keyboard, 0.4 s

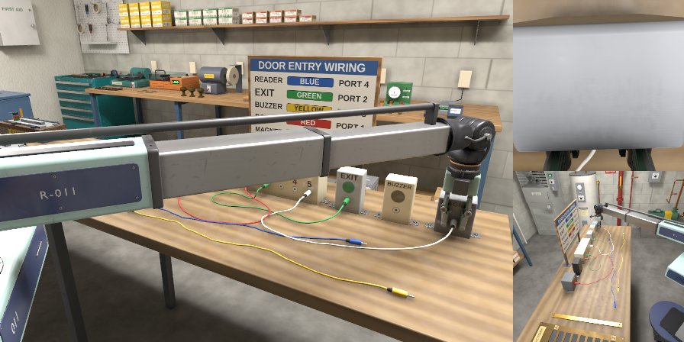R 487 437 805, 0 100 0, 87 0 -50, 26. Base. Camera 1345, 0 35 94, 100 1 0

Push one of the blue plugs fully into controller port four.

> a20 r29 s21 e4
